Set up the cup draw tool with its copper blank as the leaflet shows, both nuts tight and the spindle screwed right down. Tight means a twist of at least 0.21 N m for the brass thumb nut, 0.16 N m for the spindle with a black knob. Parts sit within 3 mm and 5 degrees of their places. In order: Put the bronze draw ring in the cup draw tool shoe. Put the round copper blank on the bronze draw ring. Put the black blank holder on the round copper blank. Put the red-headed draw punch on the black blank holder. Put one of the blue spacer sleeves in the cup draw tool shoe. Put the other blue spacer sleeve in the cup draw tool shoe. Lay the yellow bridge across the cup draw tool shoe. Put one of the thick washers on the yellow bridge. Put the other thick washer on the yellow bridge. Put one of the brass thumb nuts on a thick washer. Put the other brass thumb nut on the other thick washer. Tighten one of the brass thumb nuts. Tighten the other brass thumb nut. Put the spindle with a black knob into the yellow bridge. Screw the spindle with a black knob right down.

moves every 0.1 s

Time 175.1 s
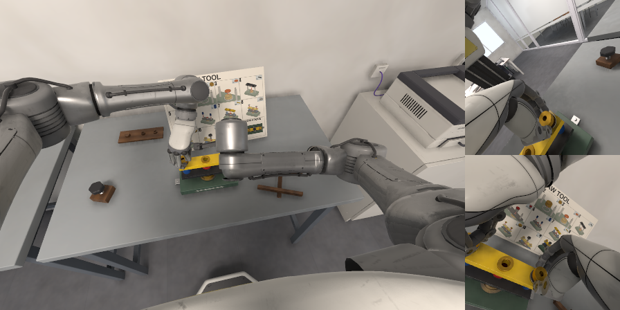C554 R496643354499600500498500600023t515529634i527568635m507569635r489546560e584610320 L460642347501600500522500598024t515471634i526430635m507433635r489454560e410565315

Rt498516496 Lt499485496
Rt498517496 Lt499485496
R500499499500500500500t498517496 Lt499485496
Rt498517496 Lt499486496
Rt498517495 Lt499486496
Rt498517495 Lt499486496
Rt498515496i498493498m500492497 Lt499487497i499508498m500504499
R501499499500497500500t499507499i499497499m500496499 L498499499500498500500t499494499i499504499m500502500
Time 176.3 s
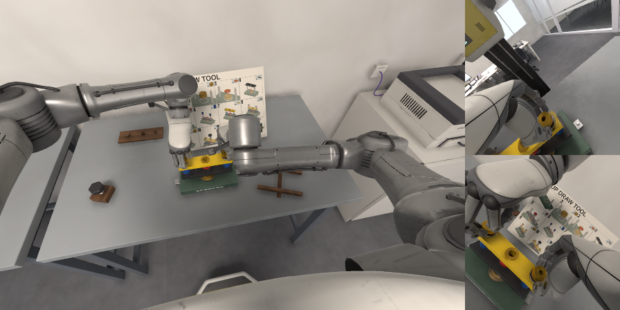C554 R496643354501600500457501590027t515527634i527572636m507570635r489546560e593604321 L459642347500600500481500598028t515472634i526428635m507429635r489454560e404566313

R500499498500444501500t500498500i500500499m500502500 L498499499500444500500t500502500i500498500m500499500e462500481
R500498498499444501500t499495500i500504499m500506500r500499502 L499499499501444499500t499504500i500496500m500498499
R500497498499444502500t500497500i499505499m500506499r500498505 L499499499501444499500t500503500i500497500
R500497498499446502500t500499500i499505500m500505500r500497507 L499499498501446498500t500501500e459497471
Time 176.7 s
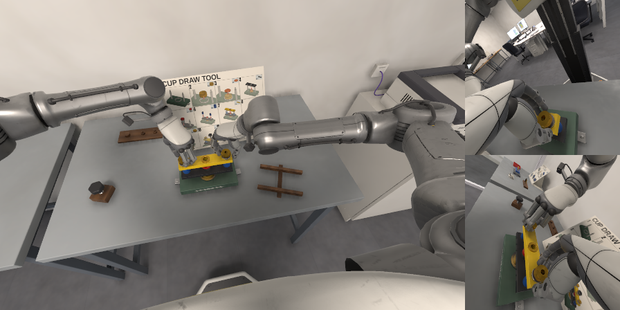C554 R497643353502600501405502531037t514524634i526577635m507577635r489545564e605583325 L459642347498600500416498555035t514476634i526425635m507426635r489454560e388565303

R500497500499450502500i499502500m500501500r500498507 L499499498500450498500
R500497502499454501500i500499500r500500505 L499499498501453499500
R500497501499457501500r500500503 L499499499501455499500m500501500
R499496499498458501500r500500502 L499499499501458498500
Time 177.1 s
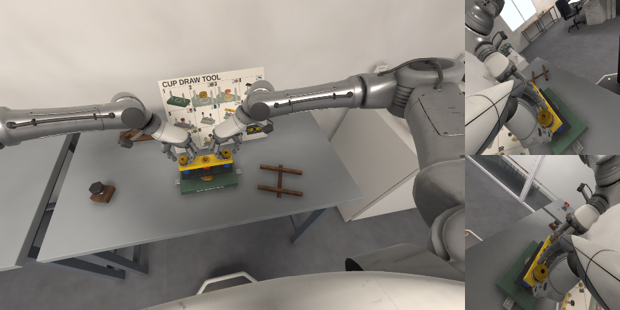C554 R497644354501600501403501474036t514524634i526577635m507577635r489544570e598565334 L459643347498600499400498498034t514475634i526424635m507426635r489454560e375561293

R498497498498458500500 L500499497501459498500e482508479
R498497498499457500500 L502499496501458499500
R498498498499456500500 L502499496501456499500i500501500
R499498498499451500500 L501499497502452499500
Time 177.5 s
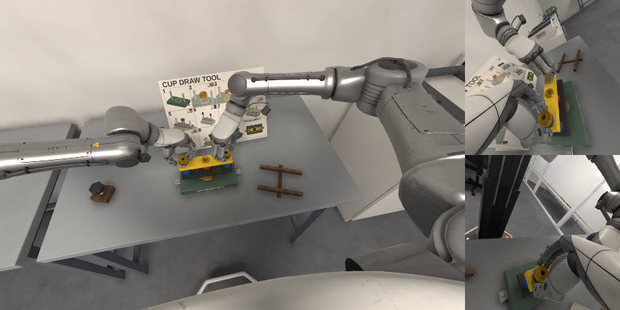C554 R497643354500600501436500423036t514524634i526576635m507577635r489543571e585568339 L459643347499600498419498442034t514475634i526424635m507427635r489454560e369570284

R499499498500447499500 L501500499502447500500
R499498499500445499500e444500510 L501500499502444500500
R499499499500444499500 L502499499502443500500
R500498499500443499500e449496505 L502498499502444501500m500498500r500501503
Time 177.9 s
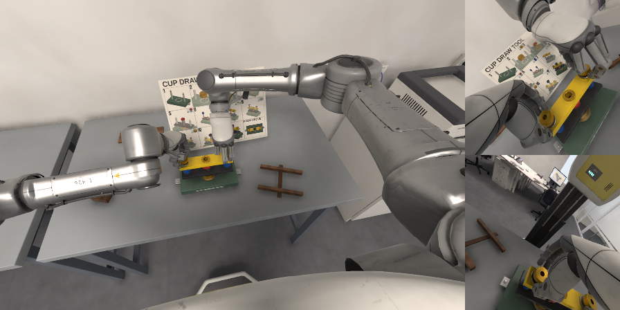C554 R497643354499600500509500400036t514524634i526576635m507577635r489543571e566568343 L459642347501600499484499401034t514475634i526425635m507427635r489454560e375593280

R500498498500447498500e456490503 L502498499501447502500i500499500m500497500r500501506
R500498499500466498500 L503499498501466502500r500501506
L503499498500487501500m500498500r500501506
R501499499501497499500 L502499499500498501500r500501505
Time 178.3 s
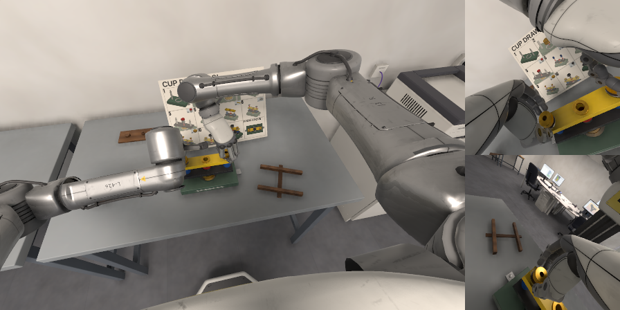C554 R497643354500600499556499417036t514524634i526576635m507577635r489543571e555566343 L459642347501600499533499406036t514475634i526424635m507424635r489455568e387603285

Lr500501504
R500499499500500500500 Lr500501502
hold
hold
Rt500502500i500499500m500498500 Li500502500m500501500
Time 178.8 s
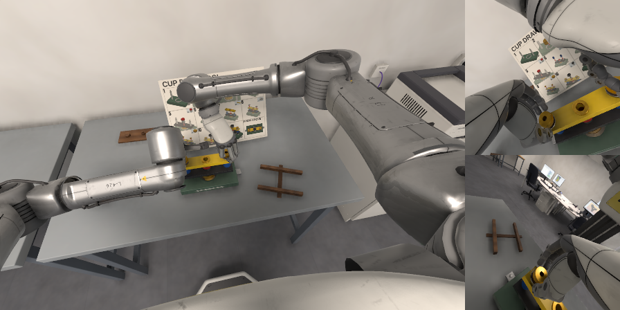C554 R497643354500600500556499417036t514524634i526576635m507577635r489543571e555565343 L459642347500600500533500406036t514475634i526424635m507423635r489457571e388603285

Rt501506500i500496500m500495500 Lt501496500i500505500m500504500
Rm500495500
Rt501505500i500496500m500495500 Li500505500m500504500
Rt500500499i500496500m500495500 Lt500502500i500505500m500504500
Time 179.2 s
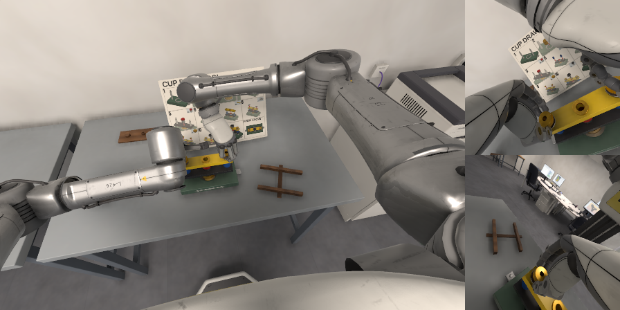C554 R497642354500600500556499417027t515528635i526572635m507572636r489543571e555565343 L459642347500600500533500406028t515473634i526429636m507428635r489457571e388603285

Ri500496501m500499500 Li499500500m500504500
Ri500496501 Lm500504500
Rt500504500i499500500m500497499 Lm500504500
R501500499t501510498i499498498m500494498r500500498 Lt500495499i500505499m500502499
